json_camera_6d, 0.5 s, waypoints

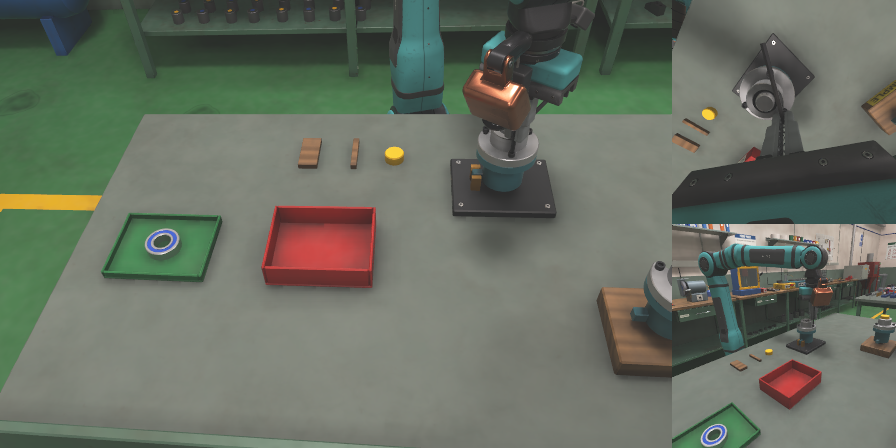R 245 -127 808, 7 69 72, 76 43 -49, 4. Camera 662, -7 -68 -73
{"arm": {"position": [0.245, -0.127, 0.808], "rotation": [0.649, -0.578, 0.495, 0.758, 0.434, -0.487], "gripper": 0.004}}

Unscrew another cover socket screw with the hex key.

{"arm": {"position": [0.246, -0.124, 0.806], "rotation": [0.941, 0.207, -0.268, -0.334, 0.706, -0.625], "gripper": 0.000}}
